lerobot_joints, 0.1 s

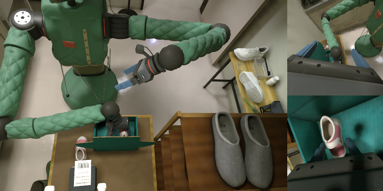R joints 79 14 -83 113 -120 82 105, 643 225 50, 33 30 -90, -7 -94 -34, 66. L joints 127 70 -91 122 -34 69 -68, 531 217 460, 0 -76 -65, -82 38 -43, 110. Torso joints 457. Base. Camera 910 151 1133, -40 18 -90, 13 98 14
{"right_j1.pos": 79.3, "right_j2.pos": 13.9, "right_j3.pos": -83.0, "right_j4.pos": 112.6, "right_j5.pos": -119.9, "right_j6.pos": 82.4, "right_j7.pos": 104.8, "right_grip.pos": 60, "left_j1.pos": 126.9, "left_j2.pos": 70.0, "left_j3.pos": -90.9, "left_j4.pos": 121.7, "left_j5.pos": -34.3, "left_j6.pos": 69.2, "left_j7.pos": -67.8, "left_grip.pos": 100, "t1.pos": 457.4, "forward.pos": 0.0, "left.pos": 0.0, "turn_left.pos": 0.0}

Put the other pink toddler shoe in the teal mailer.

{"right_j1.pos": 79.5, "right_j2.pos": 13.9, "right_j3.pos": -82.9, "right_j4.pos": 112.6, "right_j5.pos": -119.7, "right_j6.pos": 82.6, "right_j7.pos": 104.9, "right_grip.pos": 60, "left_j1.pos": 126.9, "left_j2.pos": 70.0, "left_j3.pos": -90.9, "left_j4.pos": 121.7, "left_j5.pos": -34.3, "left_j6.pos": 69.2, "left_j7.pos": -67.9, "left_grip.pos": 100, "t1.pos": 457.4, "forward.pos": 0.0, "left.pos": 0.0, "turn_left.pos": 0.0}
